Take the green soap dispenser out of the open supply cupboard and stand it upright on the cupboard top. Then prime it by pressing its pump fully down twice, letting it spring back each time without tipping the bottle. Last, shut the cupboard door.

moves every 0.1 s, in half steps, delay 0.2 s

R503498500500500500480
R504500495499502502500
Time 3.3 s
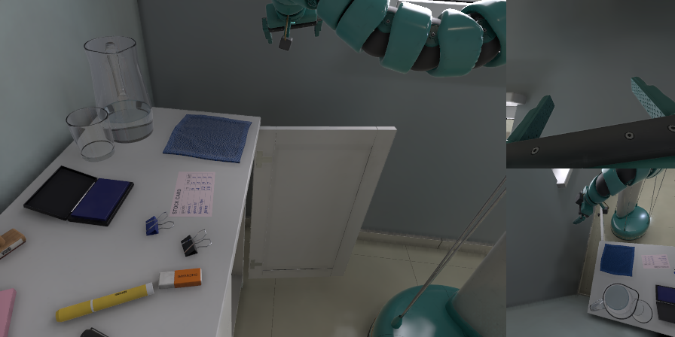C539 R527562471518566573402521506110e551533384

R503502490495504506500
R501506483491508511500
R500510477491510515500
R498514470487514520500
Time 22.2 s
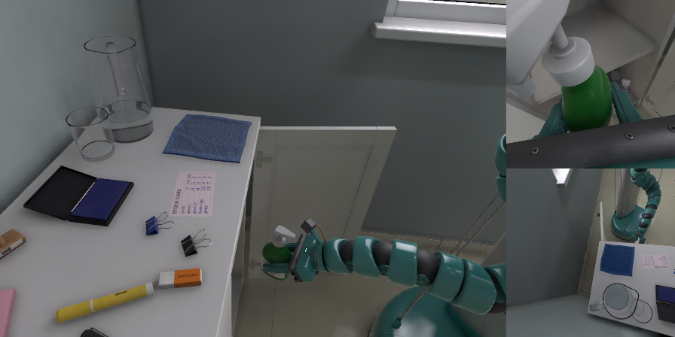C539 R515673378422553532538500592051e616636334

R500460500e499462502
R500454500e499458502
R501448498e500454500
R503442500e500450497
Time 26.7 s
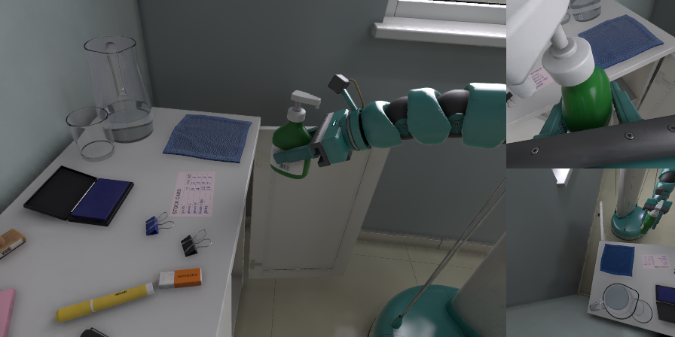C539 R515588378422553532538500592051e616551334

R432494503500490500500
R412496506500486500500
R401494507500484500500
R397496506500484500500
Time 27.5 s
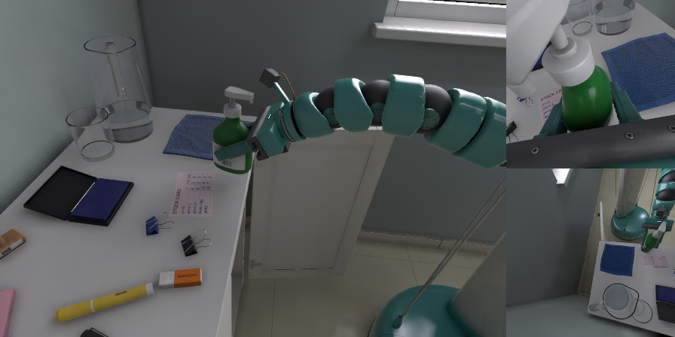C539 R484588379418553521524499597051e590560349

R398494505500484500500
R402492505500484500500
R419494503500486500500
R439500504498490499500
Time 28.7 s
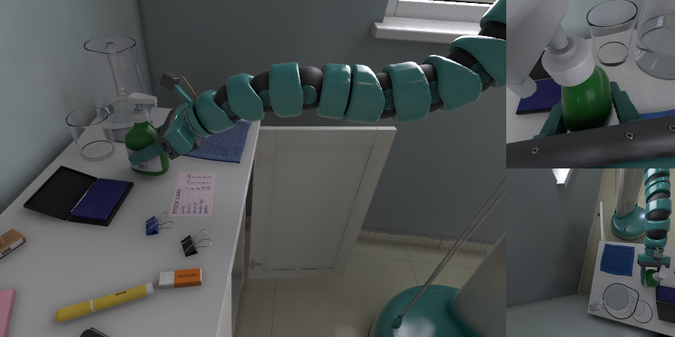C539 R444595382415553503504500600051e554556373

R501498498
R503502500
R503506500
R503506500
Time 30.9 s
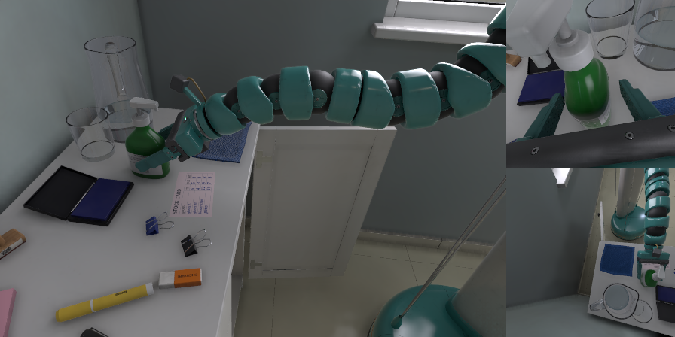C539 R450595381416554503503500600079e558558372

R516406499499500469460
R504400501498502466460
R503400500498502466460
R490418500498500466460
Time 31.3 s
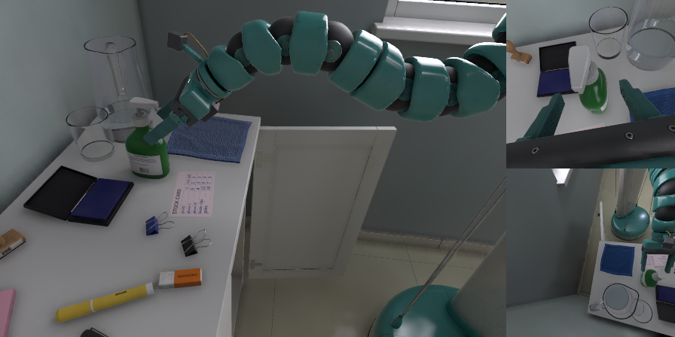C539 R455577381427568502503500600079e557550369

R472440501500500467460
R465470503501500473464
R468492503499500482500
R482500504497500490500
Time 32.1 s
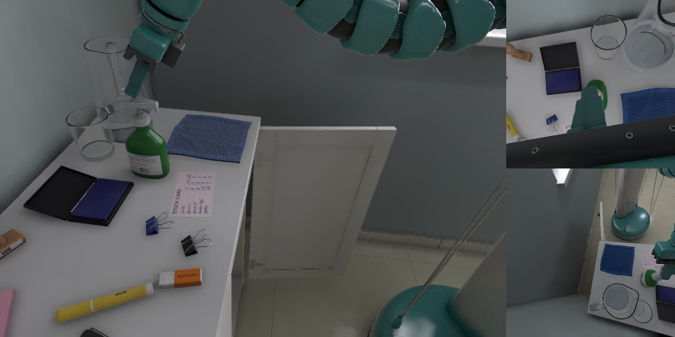C539 R447563381450587502504500600000e532524374

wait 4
R503500500
R503504500
R504508501
R503508500
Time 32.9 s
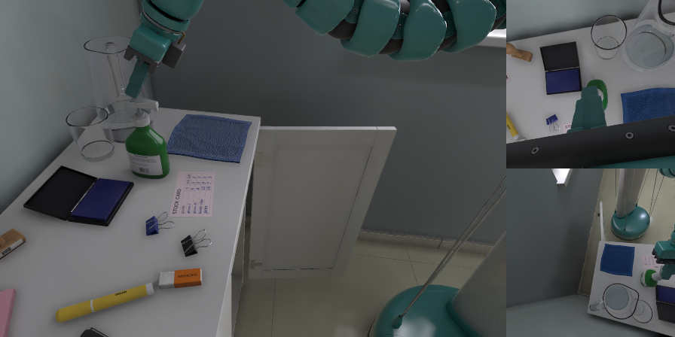C539 R447563381450586502504500600000e532524374

R502508501
R502510501
R503512500
R503514500
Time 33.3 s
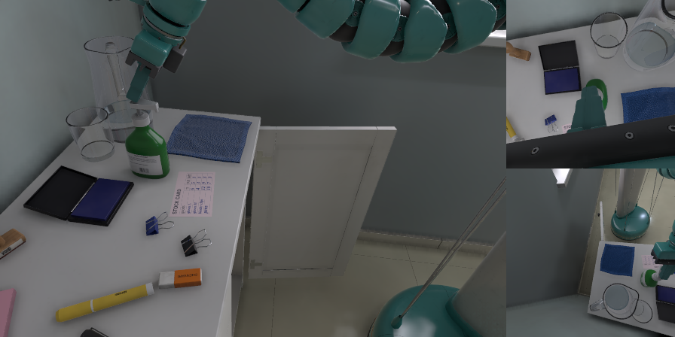C539 R448565381450586502504500600000e533525374

R502516501
R502518501
R502518501
R503520500
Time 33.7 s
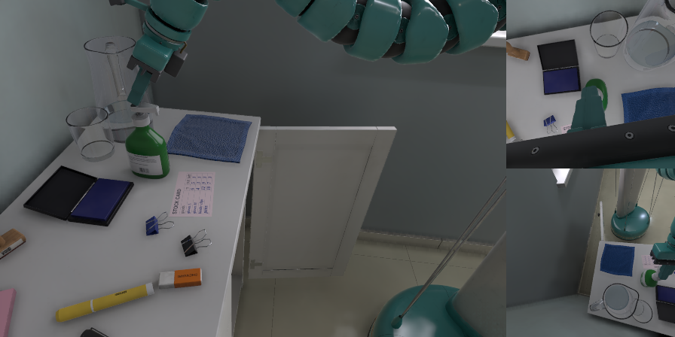C539 R448567381449586502504500600000e533526374

R502524501
R502526501
R502530501
R502536501
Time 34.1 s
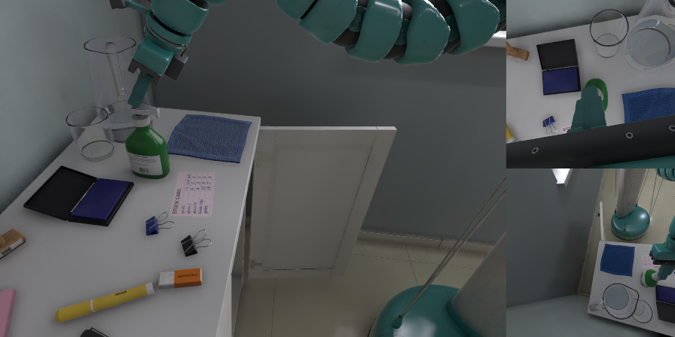C539 R448568381449586502504500600000e534527374

R500502500501500498500
R500502500500500497500
hold
hold
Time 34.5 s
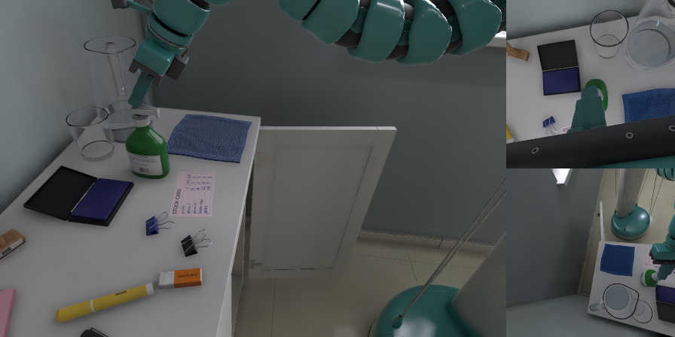C539 R448567381448585502504500600000e534527374

hold
hold
R503496500501500496500
R503482500
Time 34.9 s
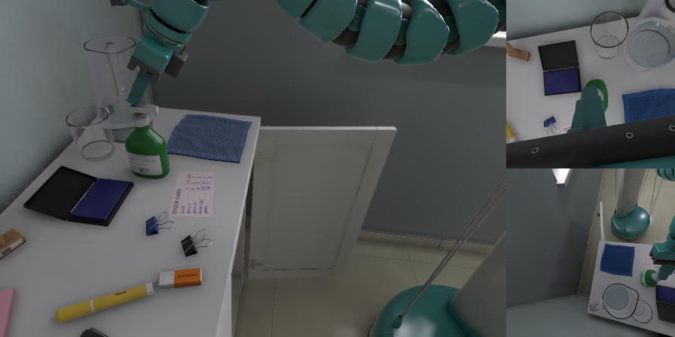C539 R447567381448586502504500600000e534527374

R503478500
R503480500
hold
hold
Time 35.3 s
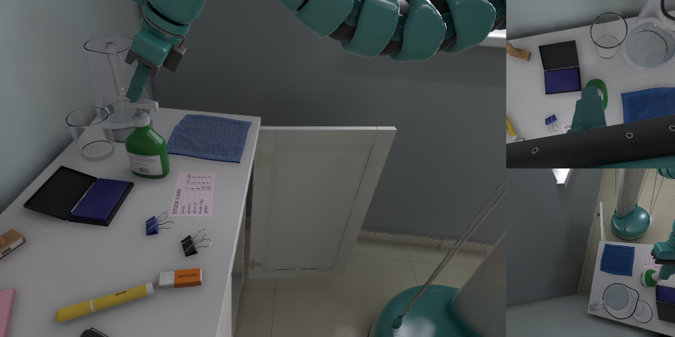C539 R447564381450587502504500600000e533525374

R503506500
R503518500
R503526500
R503528500
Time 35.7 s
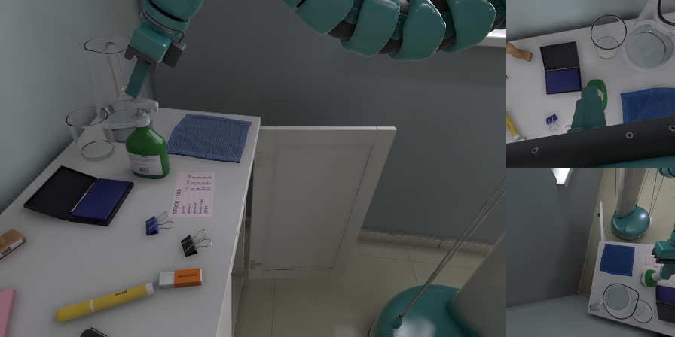C539 R447563381450587502504500600000e532524374

R503530500
R503530500
R503528500
R503530500
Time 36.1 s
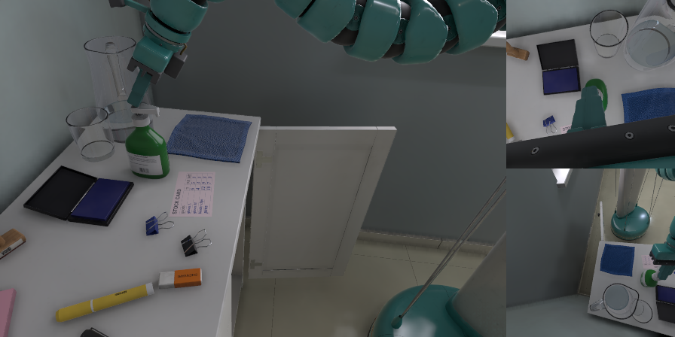C539 R447568381449586502504500600000e533527375

hold
hold
R503512500
R501494498
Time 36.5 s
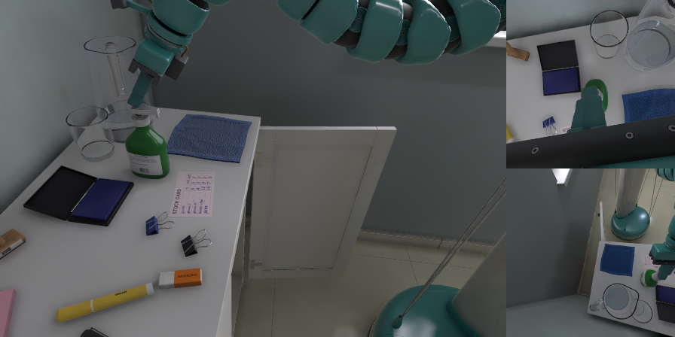C539 R447568381448585502504500600000e534527375

R501474498
R504464501
R515460509
R535462520
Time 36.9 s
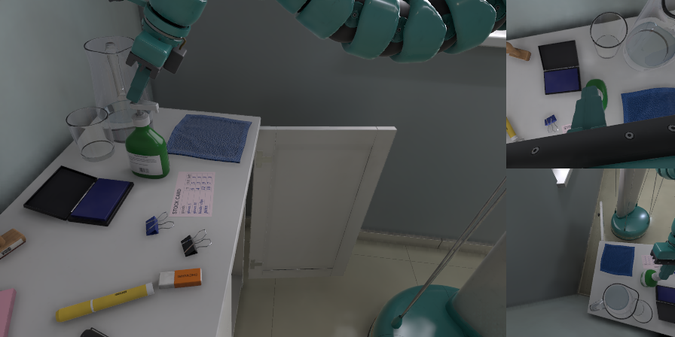C539 R447564382450587502504500600000e533525375

R563488539500502500500
R581514552
R593534559
R592534561501502498500
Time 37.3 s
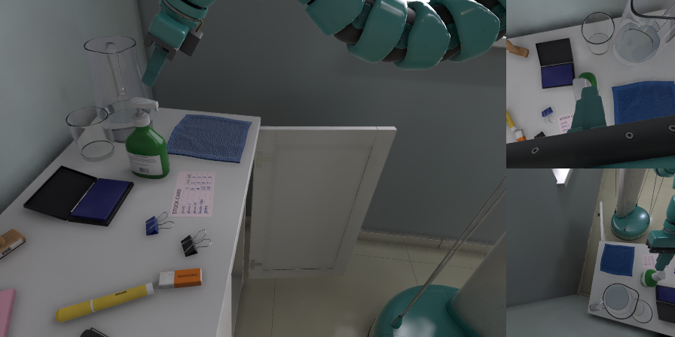C539 R456560387450586502504500600000e536526376

R595536561e564546525
R595534561500502497500
R592532561
R594536562
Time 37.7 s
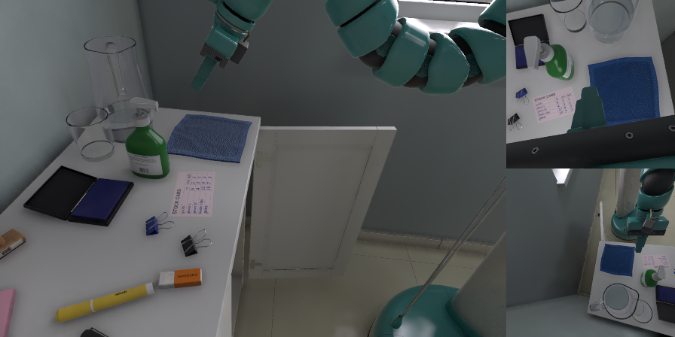C539 R475568400450587503505500600000e551537381

R594534562500502500500
R595536561
R593532559501502498500
R595534561500502497500
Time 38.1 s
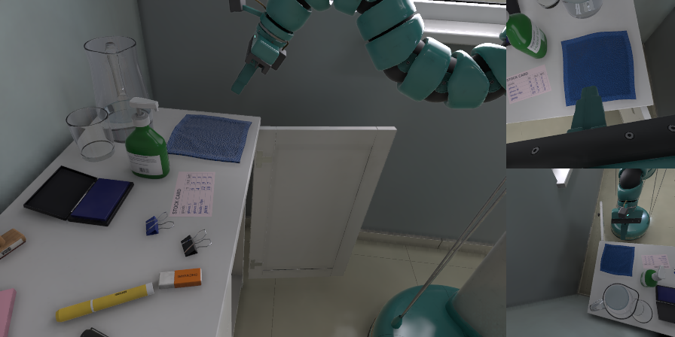C539 R494575413450587503506500600000e565545387

R594534562
R594534562500504500500
R592532561
R593534559501502498500
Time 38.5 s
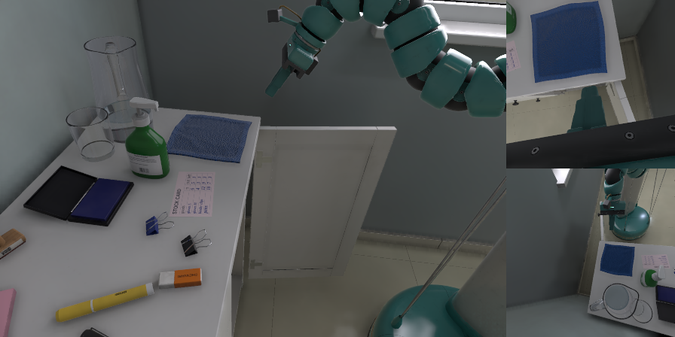C539 R513582426451587504507500600000e580552393

R593534559
R590534560501502498500
R592534558e547514518
R592532558498502499500
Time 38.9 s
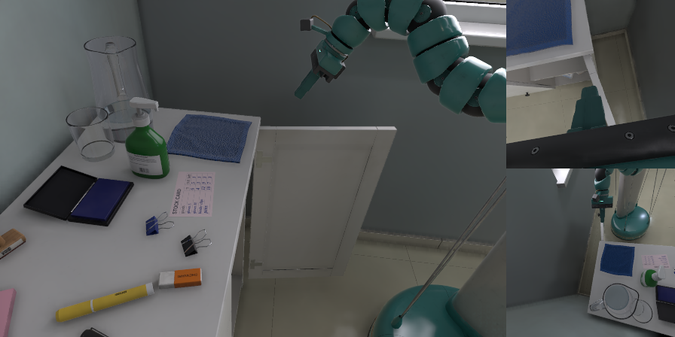C539 R532589439451587505509500600000e594556398

R590534560
R587538557501502498500
R578554550
R563572539501502498500
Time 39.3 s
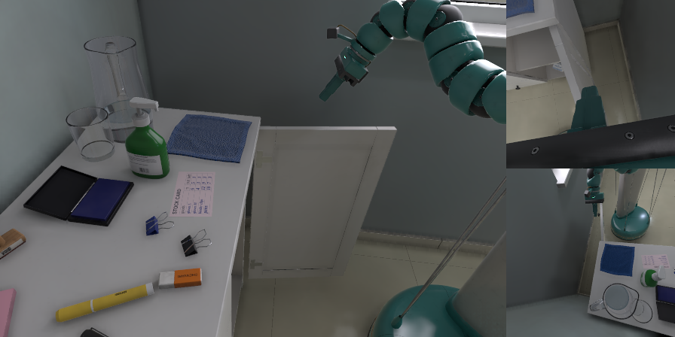C539 R550597452451587505510500600000e604559402

R541588519
R518592499
R508568471
R504538445
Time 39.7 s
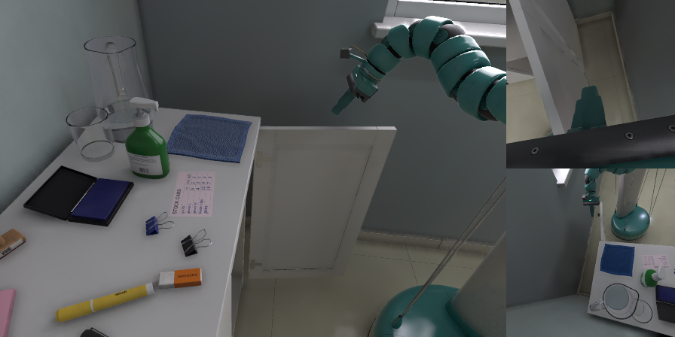C539 R561613458452587505511500599000e613565405

R503514431
R503504424
R500500414
R495502398e507498409
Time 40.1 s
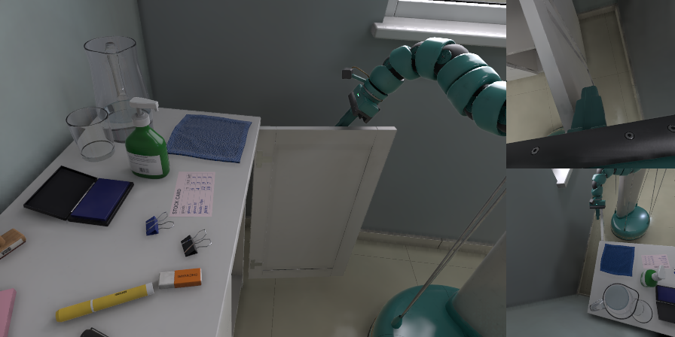C539 R562620449452588506511500599000e617568396

R485500392
R476504390
R465502395
R457502401
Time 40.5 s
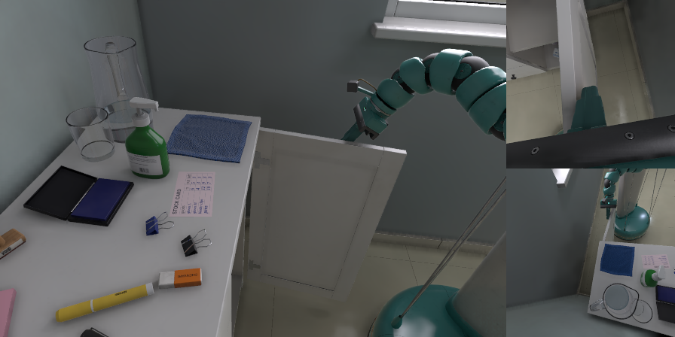C539 R561620427452588506511499599000e619568378

R447502406e486488439
R440502411e477486444
R432502415e470488457
R425500424
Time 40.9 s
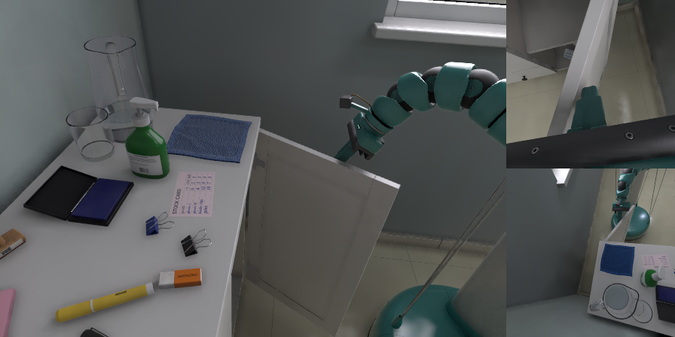C539 R551621407452588506511499599000e619566363

R422498437500500503500
R424496449501500506500
R431500459499500507500
R434500467
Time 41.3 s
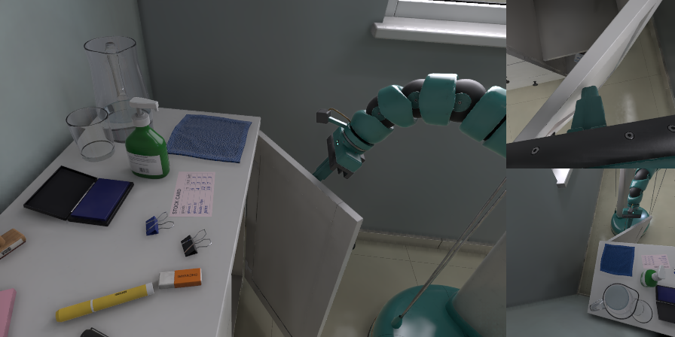C539 R535621392452587506511499599000e612564356

R440496479501500506500
R447498484e458496495
R453498489499500504500e462494496
R456496491499500504500
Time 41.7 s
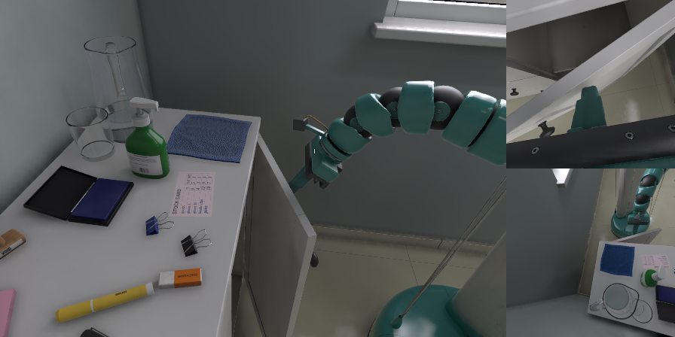C539 R522622386449586507511499599000e603563353

R465500493
R469500494500498503500
R471498498
R473496499500500503500
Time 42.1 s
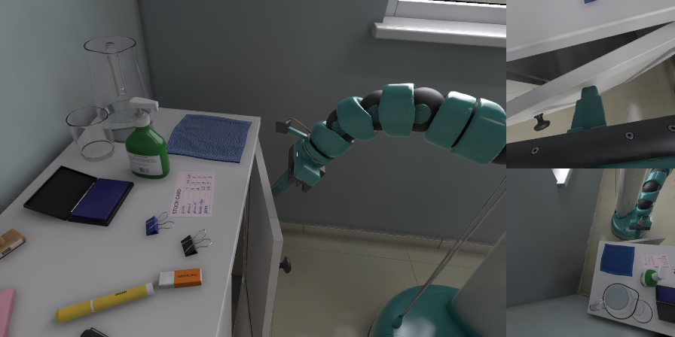C539 R513622384448585506511500599000e596562352

R476496499
R481498498500500503500
R486500499
R487500500
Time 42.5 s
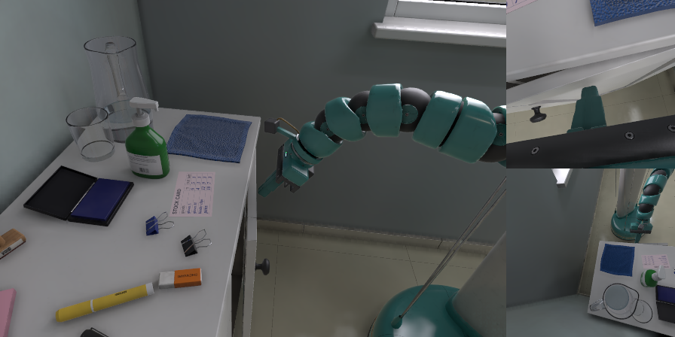C539 R507622384446584506511499599000e591562354

R487498500
R487498500
R491498498500500503500
hold
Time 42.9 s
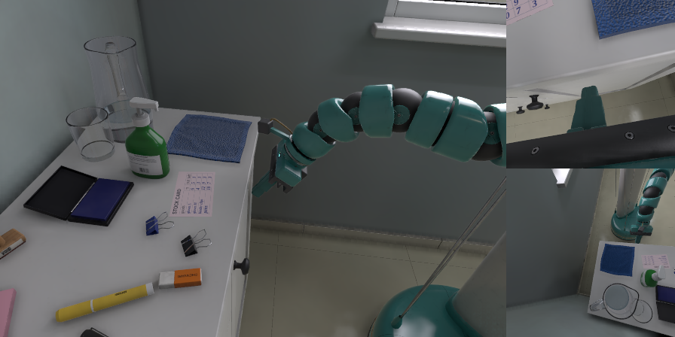C539 R504622384446584506511499599000e589562355

hold
hold
R525488497
R550478494500500500540
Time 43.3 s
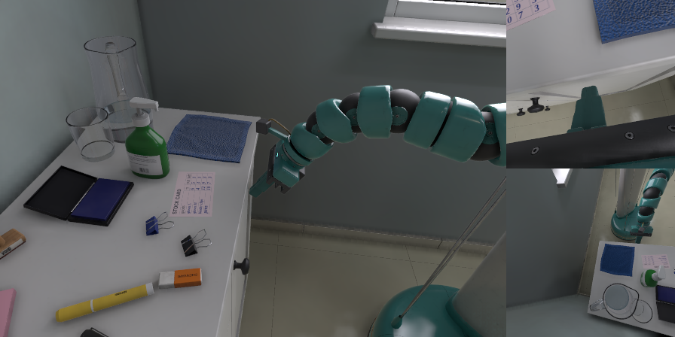C539 R503622383445583507511499599000e588562355

R573466491500500500540
R580460491500500500540
R570460494500500500540e554480473
R553470493500500500540e539482479
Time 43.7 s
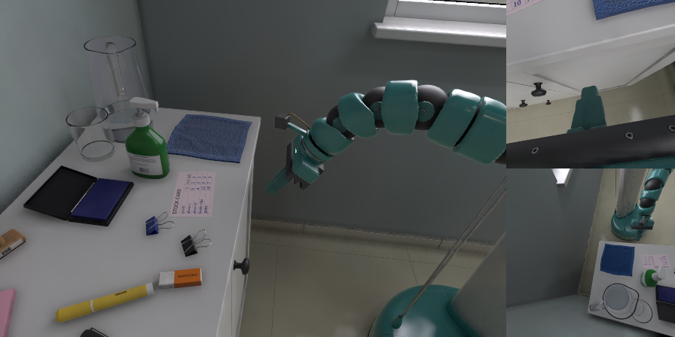C539 R513617382445583506511500599001e596561351

R528484496500500500540e520490490
R510492500500502500528e507498498
hold
hold
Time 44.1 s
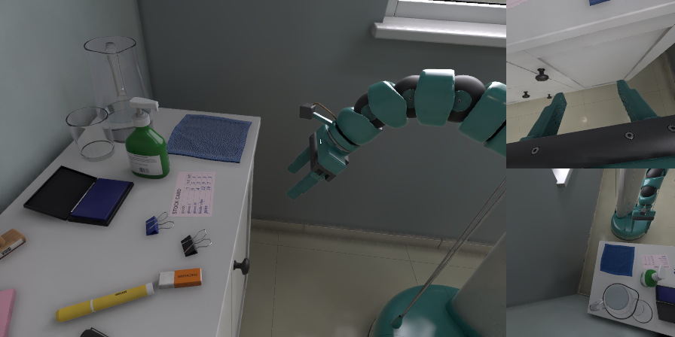C539 R523612381445583506511500599080e605558348

hold
hold
R502500497
hold
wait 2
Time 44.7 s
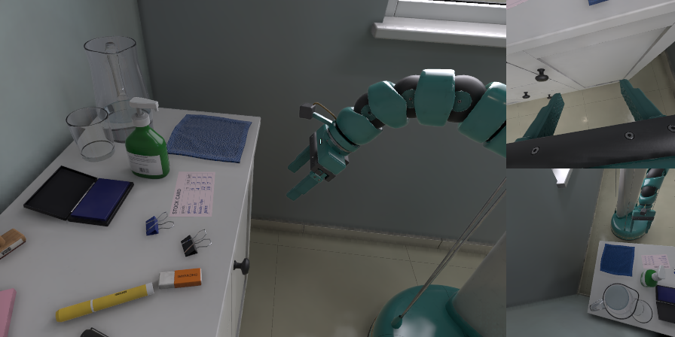C539 R523612381445583506512500599080e605558347

hold
hold
hold
hold
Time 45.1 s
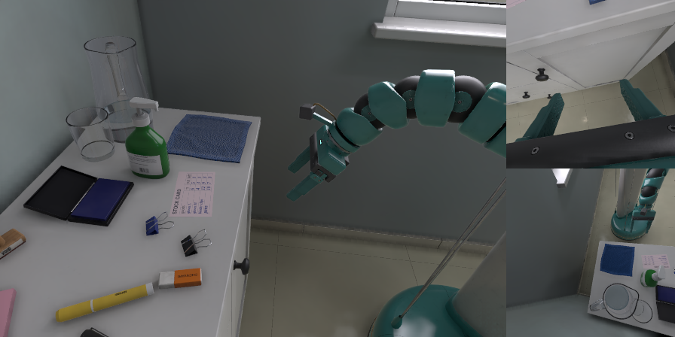C539 R523612381445583506512500599080e605558347

hold
hold
hold
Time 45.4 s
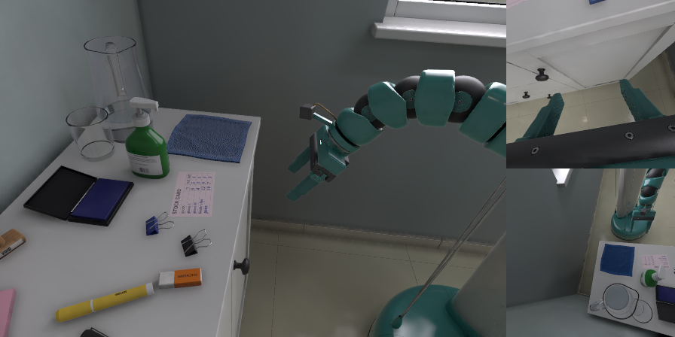C539 R523612381445583506512500599080e605558347

hold
hold
hold
hold
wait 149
done
